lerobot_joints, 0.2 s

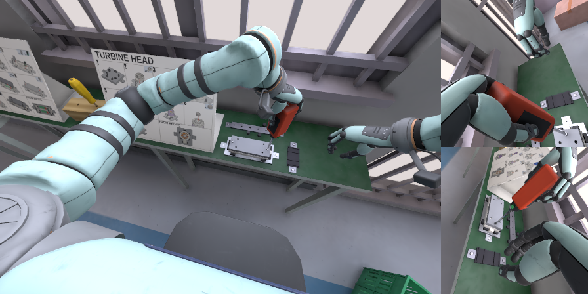R joints 46 88 -39 131 107 -57 9, 399 -218 942, 0 0 -100, 50 86 0, 14, tips 13 27 105, 20 53 105, 6 53 105. L joints 73 28 -46 110 90 -97 52, 444 -59 984, 1 -2 -100, -49 87 -2, 35, tips 18 -13 105, 16 -63 105, 3 -60 104. Torso joints 219. Base. Head 14 52. Camera 142 17 1324, 47 15 -87, 24 -97 -4
{"right_j1.pos": 45.7, "right_j2.pos": 88.3, "right_j3.pos": -38.8, "right_j4.pos": 131.0, "right_j5.pos": 107.4, "right_j6.pos": -57.0, "right_j7.pos": 8.7, "right_grip.pos": 17, "right_thumb_x.pos": 12.7, "right_thumb_y.pos": 26.5, "right_thumb_z.pos": 104.6, "right_index_x.pos": 20.3, "right_index_y.pos": 52.7, "right_index_z.pos": 105.4, "right_middle_x.pos": 5.8, "right_middle_y.pos": 52.6, "right_middle_z.pos": 104.9, "left_j1.pos": 72.5, "left_j2.pos": 28.1, "left_j3.pos": -45.7, "left_j4.pos": 109.8, "left_j5.pos": 89.5, "left_j6.pos": -97.0, "left_j7.pos": 51.9, "left_grip.pos": 44, "left_thumb_x.pos": 18.0, "left_thumb_y.pos": -13.4, "left_thumb_z.pos": 104.6, "left_index_x.pos": 16.2, "left_index_y.pos": -62.8, "left_index_z.pos": 105.4, "left_middle_x.pos": 2.7, "left_middle_y.pos": -60.0, "left_middle_z.pos": 104.3, "t1.pos": 218.9, "forward.pos": 0.0, "left.pos": 0.0, "turn_left.pos": 0.0, "pan.pos": 14.0, "tilt.pos": 52.0}

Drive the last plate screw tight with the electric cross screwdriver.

{"right_j1.pos": 45.9, "right_j2.pos": 88.5, "right_j3.pos": -38.6, "right_j4.pos": 131.1, "right_j5.pos": 107.7, "right_j6.pos": -57.0, "right_j7.pos": 8.7, "right_grip.pos": 17, "right_thumb_x.pos": 12.5, "right_thumb_y.pos": 26.4, "right_thumb_z.pos": 104.6, "right_index_x.pos": 20.3, "right_index_y.pos": 52.8, "right_index_z.pos": 105.4, "right_middle_x.pos": 5.7, "right_middle_y.pos": 52.7, "right_middle_z.pos": 104.8, "left_j1.pos": 72.4, "left_j2.pos": 27.7, "left_j3.pos": -45.2, "left_j4.pos": 110.2, "left_j5.pos": 89.3, "left_j6.pos": -98.4, "left_j7.pos": 53.3, "left_grip.pos": 25, "left_thumb_x.pos": 4.8, "left_thumb_y.pos": -41.8, "left_thumb_z.pos": 96.4, "left_index_x.pos": 16.9, "left_index_y.pos": -45.0, "left_index_z.pos": 101.1, "left_middle_x.pos": 3.7, "left_middle_y.pos": -52.6, "left_middle_z.pos": 102.0, "t1.pos": 217.5, "forward.pos": 0.0, "left.pos": 0.0, "turn_left.pos": 0.0, "pan.pos": 14.0, "tilt.pos": 52.0}
